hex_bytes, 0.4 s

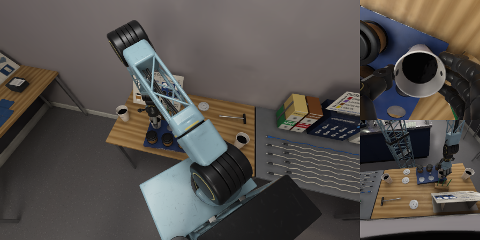R -183 1051 674, 0 100 0, -17 0 99, 75, tips 0 -51 176, 30 39 177, 0 48 178, -30 40 177. Base. Camera 1176, 0 84 54, 100 0 0

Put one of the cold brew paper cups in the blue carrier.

80480180C8008008007BD8007C380280081680180084C807800817800800800800
